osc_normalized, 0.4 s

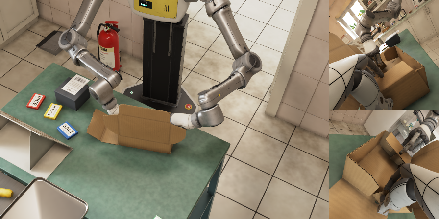R 678 32 854, 22 -2 -97, -6 100 -4, 0, tips 19 44 122, 19 58 124, 7 50 66, -11 47 60. L 640 239 892, 3 -29 -96, -9 95 -29, 35, tips 14 -20 134, 16 -95 134, 7 -47 76, -11 -44 68. Base. Camera 1778 466 2362, -64 -15 -75, -28 96 5

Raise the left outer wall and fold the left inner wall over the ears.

[0.016, -0.002, 0.019, -0.007, -0.020, -0.006, 1.00, 0.000, 0.001, 0.006, 0.000, 0.000, 0.000, 0.000, 0.000, 0.000, 0.000, 0.000, 0.000, 0.021, -0.001, 0.110, -0.124, -0.021, -0.011, 0.70, 0.003, -0.027, -0.004, 0.004, 0.033, -0.009, 0.000, 0.000, -0.013, 0.000, -0.006, -0.004, 0.000, -0.001, -0.001]
